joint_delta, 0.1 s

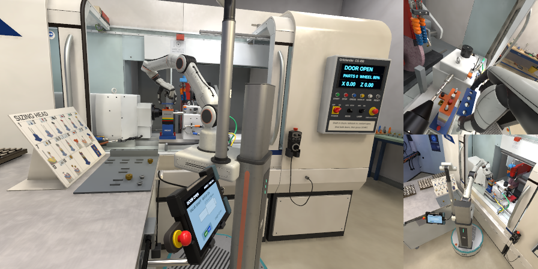R joints 14 34 60 -80 124 87, 632 -301 1204, 14 -18 -97, -78 -62 0, 57, tips 21 13 177, 21 119 178, 9 64 89, -15 60 80, -31 59 72. Torso joints 582. Base. Camera -393 911 1273, 49 -85 -20, -86 -51 4

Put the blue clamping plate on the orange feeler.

R504511483495503493485t501519499i502481499m500500500r500500500l501500501 B500500500
